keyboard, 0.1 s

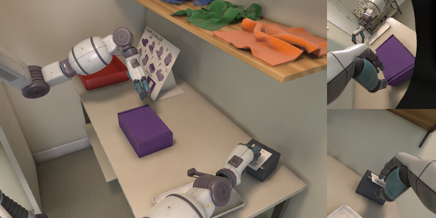R 290 696 656, 52 71 48, 52 -70 49, 34, tips 22 31 153, 30 85 155, 5 86 155. L -108 628 1020, 15 98 9, -46 -1 89, 30, tips 21 -33 153, 30 -83 155, 6 -83 154. Base. Camera 779, -1 58 82, 100 1 0

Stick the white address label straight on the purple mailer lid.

R> x2 thumb 0 1 0 index 0 -2 0 middle 0 -2 0
